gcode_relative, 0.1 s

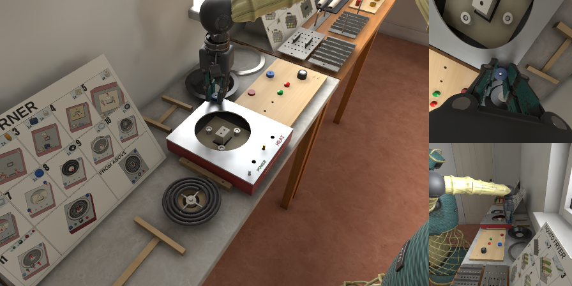R 750 -213 82, 0 1 -100, 97 23 0, 22. Camera 355 396 664, 37 -57 -74, -83 -56 1

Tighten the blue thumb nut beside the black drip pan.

G91 G1 X0.0 Y0.0 Z0.0 A0.0 B0.4 C-11.3 S12.0
